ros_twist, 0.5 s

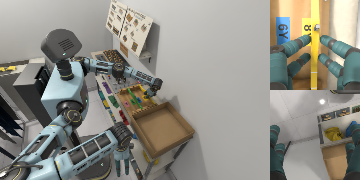R 290 -376 214, 0 0 -100, 0 100 0, 112, tips 19 -66 131, 19 66 131, -19 66 131, -19 -66 131. L 604 157 67, -5 41 -91, 96 28 7, 13, tips 19 15 130, 19 -14 130, -19 -16 131, -19 14 130. Base. Camera 260 -618 874, 20 71 -67, 98 -20 7

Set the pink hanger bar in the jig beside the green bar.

right_twist: {linear: {x: 0.000, y: -0.001, z: 0.000}, angular: {x: 0.00, y: 0.00, z: 0.00}}
right_gripper: {position: 0.112}
right_thumb: {thumb_x: 0.000, thumb_y: 0.000, thumb_z: 0.000}
right_index: {index_x: 0.000, index_y: 0.000, index_z: 0.000}
right_middle: {middle_x: 0.000, middle_y: 0.000, middle_z: 0.000}
right_ring: {ring_x: 0.000, ring_y: 0.000, ring_z: 0.000}
left_twist: {linear: {x: -0.012, y: 0.025, z: 0.088}, angular: {x: 0.01, y: -0.07, z: 0.00}}
left_gripper: {position: 0.012}
left_thumb: {thumb_x: 0.000, thumb_y: -0.010, thumb_z: 0.000}
left_index: {index_x: 0.000, index_y: 0.014, index_z: -0.002}
left_middle: {middle_x: 0.000, middle_y: 0.018, middle_z: -0.003}
left_ring: {ring_x: 0.000, ring_y: -0.014, ring_z: -0.002}
cmd_vel: {linear: {x: 0.000, y: 0.000}, angular: {z: 0.000}}
